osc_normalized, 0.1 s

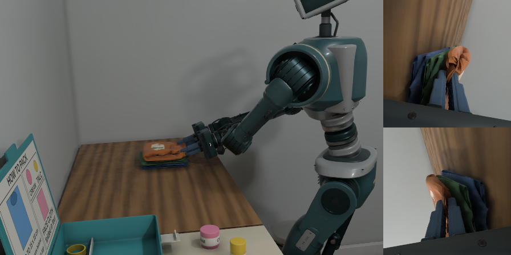R 625 -47 57, 74 60 -31, -25 -19 -95, 6. L 552 42 55, 74 59 -30, 24 19 95, 6. Base. Camera -339 1463 579, 50 -83 -24, -86 -51 -3

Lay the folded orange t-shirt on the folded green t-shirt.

[0.005, 0.003, 0.019, 0.006, -0.003, 0.001, 0.71, 0.003, 0.004, 0.017, 0.000, 0.000, 0.000, 0.61, 0.000, 0.000, 0.000]
